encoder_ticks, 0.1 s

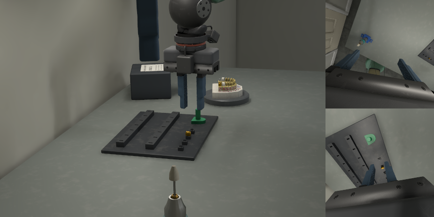R joints -42 127 23 112 108 -58 -27, 696 -430 79, 0 0 -100, -91 41 0, 28. L joints 108 33 -90 97 -74 97 -115, 773 72 318, 0 0 -100, 0 -100 0, 110. Torso joints 606. Base. Camera 762 699 437, 0 -95 -31, -100 1 -4
1569,3496,2314,3323,3278,1383,1735,28,3274,2425,1020,3155,1202,3153,740,110,606,0,0,2048

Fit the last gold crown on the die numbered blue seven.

1545,3514,2334,3323,3274,1394,1695,28,3275,2425,1020,3155,1202,3153,741,110,606,0,0,2048
